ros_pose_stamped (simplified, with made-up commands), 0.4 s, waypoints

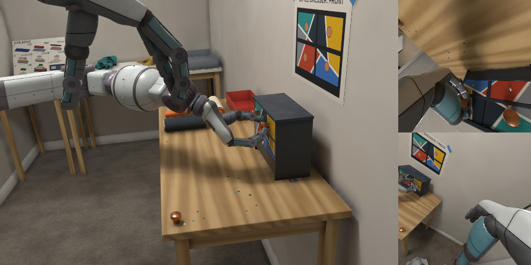R 687 -249 414, 0 0 -100, 100 0 0, 119, tips 21 -14 152, 30 130 154, 6 130 155. L 997 217 153, 100 1 0, -1 65 76, 18, tips 23 -38 153, 34 -74 154, 9 -77 155. Base. Camera 749 -716 536, 7 92 -38, 99 -10 -7
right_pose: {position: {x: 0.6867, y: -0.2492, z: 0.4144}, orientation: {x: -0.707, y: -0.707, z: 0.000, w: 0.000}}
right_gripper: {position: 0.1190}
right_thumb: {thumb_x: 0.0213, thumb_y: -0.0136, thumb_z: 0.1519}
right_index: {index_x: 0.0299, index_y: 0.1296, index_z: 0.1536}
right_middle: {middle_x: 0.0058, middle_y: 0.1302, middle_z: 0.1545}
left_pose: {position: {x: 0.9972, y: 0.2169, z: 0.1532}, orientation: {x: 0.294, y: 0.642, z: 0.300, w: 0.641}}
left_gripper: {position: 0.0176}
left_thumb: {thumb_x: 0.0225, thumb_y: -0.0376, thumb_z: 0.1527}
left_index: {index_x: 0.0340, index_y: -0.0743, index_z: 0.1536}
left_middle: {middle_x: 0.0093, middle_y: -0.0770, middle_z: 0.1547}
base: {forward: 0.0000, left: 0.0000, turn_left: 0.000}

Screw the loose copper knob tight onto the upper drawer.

right_pose: {position: {x: 0.6872, y: -0.2493, z: 0.4140}, orientation: {x: -0.707, y: -0.707, z: 0.000, w: 0.001}}
right_thumb: {thumb_x: 0.0212, thumb_y: -0.0135, thumb_z: 0.1519}
left_pose: {position: {x: 0.9971, y: 0.2148, z: 0.1522}, orientation: {x: 0.157, y: 0.688, z: 0.159, w: 0.691}}
left_gripper: {position: 0.0223}
left_thumb: {thumb_x: 0.0225, thumb_y: -0.0352, thumb_z: 0.1528}
left_index: {index_x: 0.0340, index_y: -0.0784, index_z: 0.1538}
left_middle: {middle_x: 0.0092, middle_y: -0.0809, middle_z: 0.1546}
